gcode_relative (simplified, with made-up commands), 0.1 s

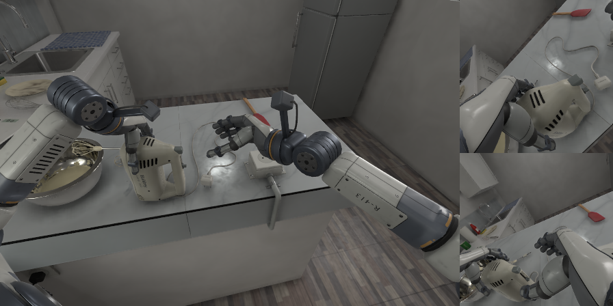R 456 249 212, -32 85 -42, 93 36 3, 75, tips 14 2 124, 21 92 126, 4 92 125, -12 92 122, -27 94 108. L 388 421 154, 0 0 -100, -90 -43 0, 96, tips 16 8 124, 21 -102 125, 4 -104 125, -13 -101 122, -27 -96 107. Camera 115 39 508, 68 35 -65, 46 -89 0

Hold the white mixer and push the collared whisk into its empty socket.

T1 G91 G1 X0.0 Y0.0 Z0.0 A0.0 B0.0 C0.0 S74.8
T2 G91 G1 X-0.7 Y1.7 Z8.3 A0.0 B0.0 C0.0 S91.7
T2 M100 (thumb) -0.9 -0.8 0.2
T2 M100 (index) 0.0 3.2 0.4
T2 M100 (middle) 0.0 3.4 0.0
